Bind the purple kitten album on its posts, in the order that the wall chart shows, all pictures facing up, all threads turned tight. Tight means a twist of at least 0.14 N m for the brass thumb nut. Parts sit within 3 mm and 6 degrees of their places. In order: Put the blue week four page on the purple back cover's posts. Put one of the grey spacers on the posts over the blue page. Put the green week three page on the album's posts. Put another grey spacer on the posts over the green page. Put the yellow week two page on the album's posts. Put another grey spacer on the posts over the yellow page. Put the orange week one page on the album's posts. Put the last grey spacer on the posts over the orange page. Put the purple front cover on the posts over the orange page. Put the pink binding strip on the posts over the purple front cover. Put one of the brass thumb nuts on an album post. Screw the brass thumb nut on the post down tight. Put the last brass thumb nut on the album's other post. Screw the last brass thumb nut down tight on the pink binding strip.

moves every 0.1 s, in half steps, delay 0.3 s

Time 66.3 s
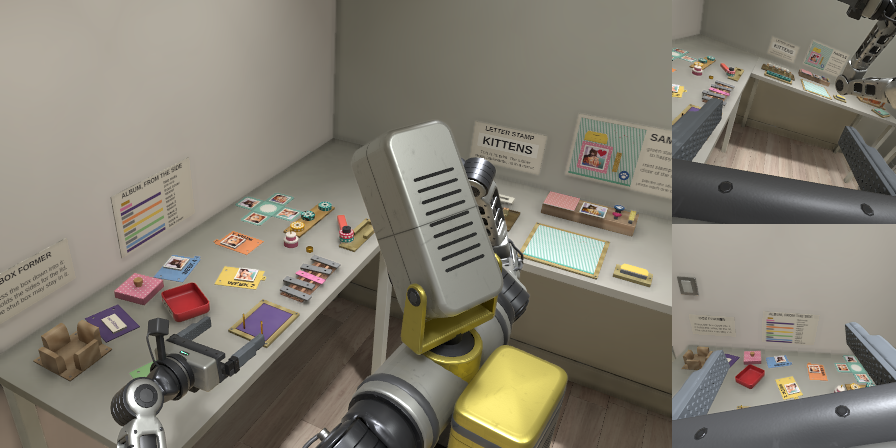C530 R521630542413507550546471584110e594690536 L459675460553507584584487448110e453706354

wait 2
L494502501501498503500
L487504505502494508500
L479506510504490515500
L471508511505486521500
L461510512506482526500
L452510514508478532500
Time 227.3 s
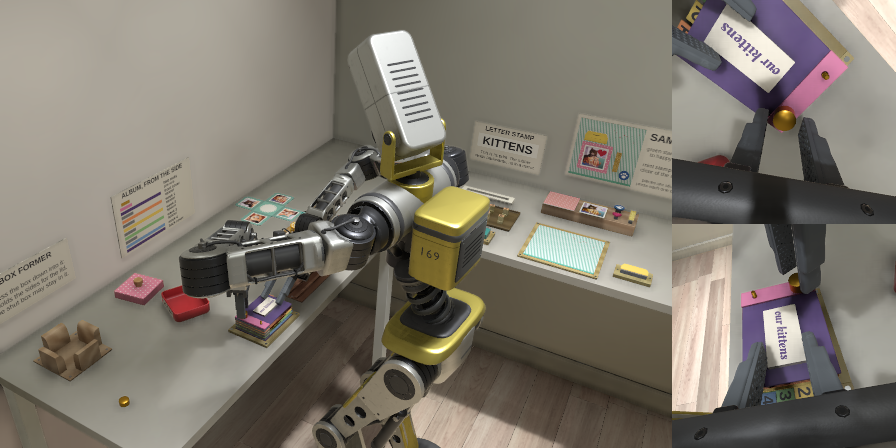C530 R464737561459557429414500550034e525685657 L448735548500600500505500400030e444658479

L500498500500440500500
L500498500500468500500
hold
hold
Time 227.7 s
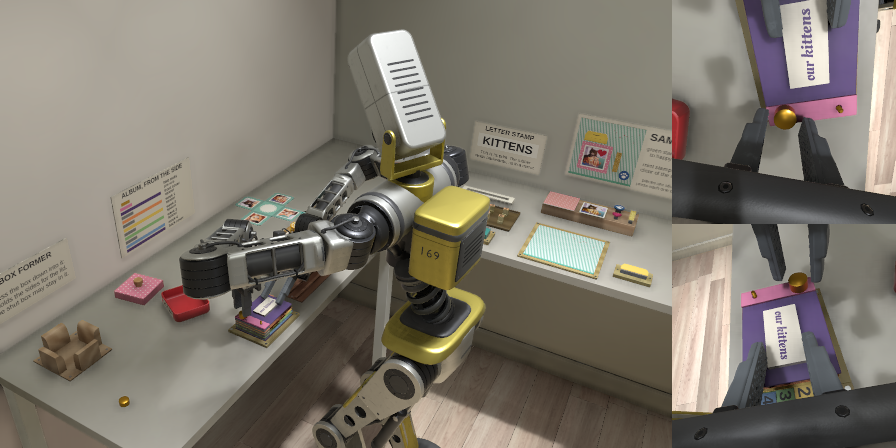C530 R464737561459557429414500550034e525685657 L448735548501600500566499425030e445659479

L493486493500496500500
L485474483499490502500
L467472463499480502500
L449480446500470500500
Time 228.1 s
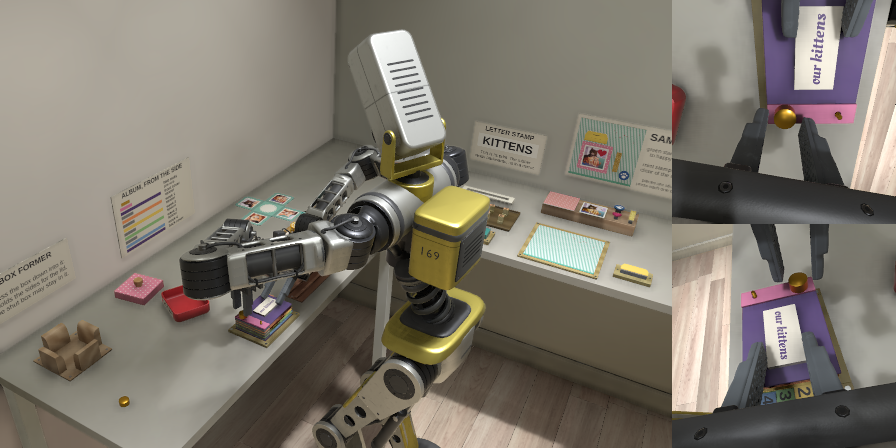C530 R464737561459557429414500550034e525685657 L448734547501600500573499431030e445659479

L441490438500464500500
L440496435500464500514
L439500432500464500500
L439500432500462500500
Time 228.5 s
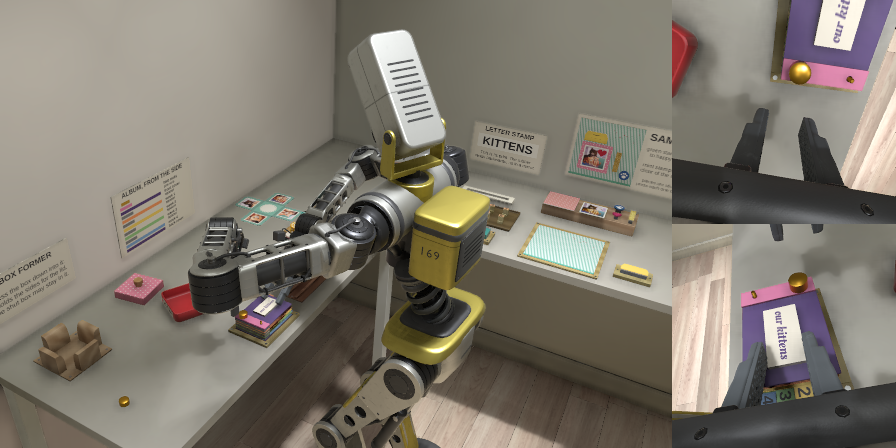C530 R464737561459557429414500550034e525685657 L440729538500600500584500445030e450659470

L438500434499462502500
L438500434499462502500
L437502433499462502500
L437502433499462502500
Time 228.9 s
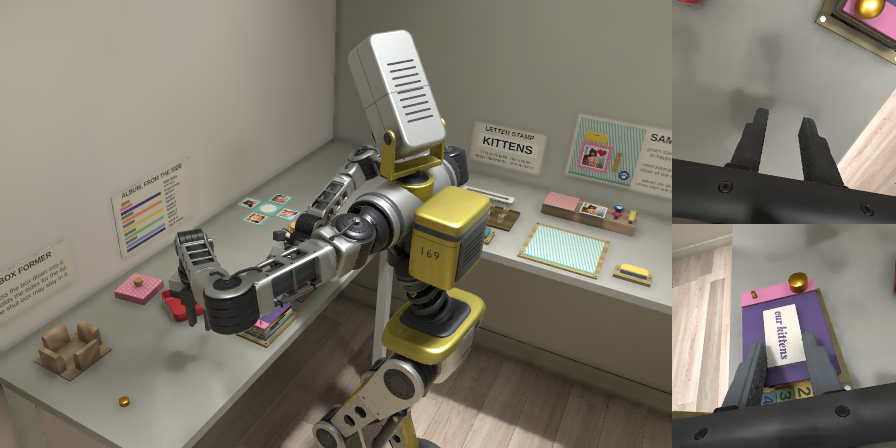C530 R464737561459557429414500550034e526685657 L425729522500600500597500475030e460663460

L438500434499462502500
L438500434500462500500
L438500434500462500500
L440504435499464502500
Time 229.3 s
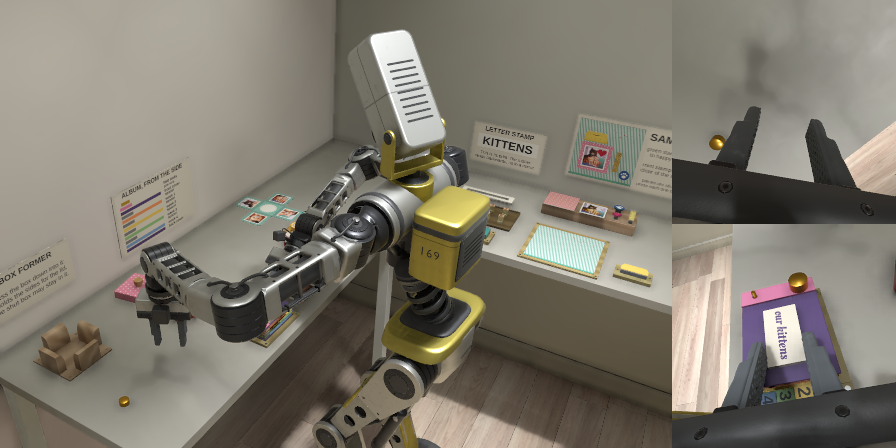C530 R464737561459557429414500550034e526685657 L413729509500600500600500500044e462664458

L442522439499466502500
L448540445500468500500
L465542462497478501500e480496518
Re500500500 L482534480499490502500e487494513
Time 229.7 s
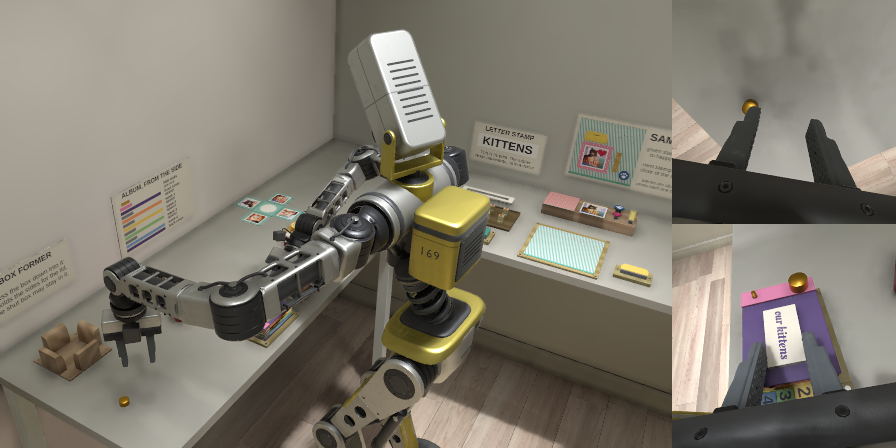C530 R464737561459557429414500550034e525685657 L399730495500600500596500528044e461664458

L493518493
hold
hold
L502510497
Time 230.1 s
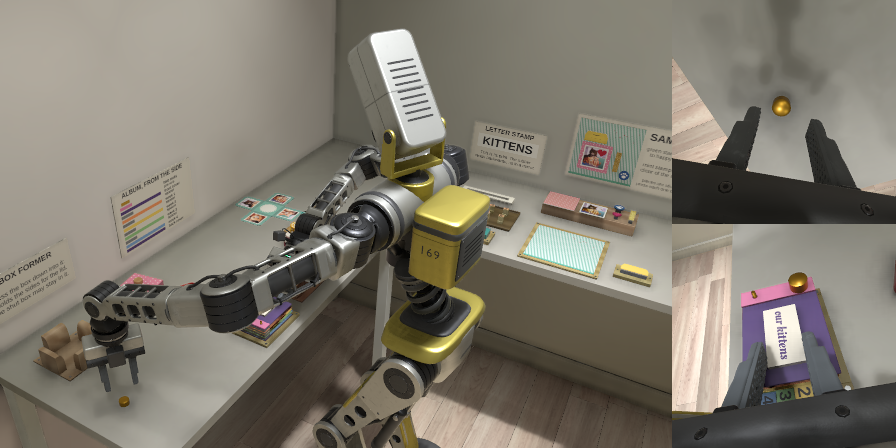C530 R464737561459557429414500550034e525685657 L393738487500600500591500541044e457663462

L504520493
L503538495
L501550498
L500542500
